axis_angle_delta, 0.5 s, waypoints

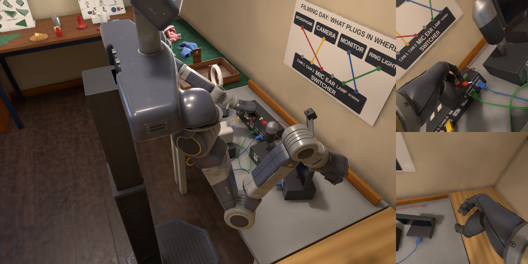R 443 -329 363, 24 35 -90, 82 -57 0, 29, tips 15 25 124, 23 69 126, 6 69 125, -10 40 66, -21 39 60. L 527 198 114, 33 -12 -94, -85 39 -35, 0, tips 17 -36 105, 21 -56 108, 7 -44 63, -10 -42 56, -22 -42 51. Base. Camera -101 -713 1011, 26 70 -67, 93 -36 -1

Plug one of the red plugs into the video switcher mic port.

right position: 0.0 0.0 0.0; thumb: 0.0 0.0 0.0; little: 0.0 0.0 0.0
left position: 0.1 -0.3 1.6; rotation: 0.04 0.34 0.94 21.2; thumb: 0.1 -1.1 -0.5; index: 0.0 1.1 -0.7; middle: 0.0 0.0 0.0; ring: 0.0 0.0 0.0; little: 0.0 0.0 0.0
base: 0.0 0.0 0.0
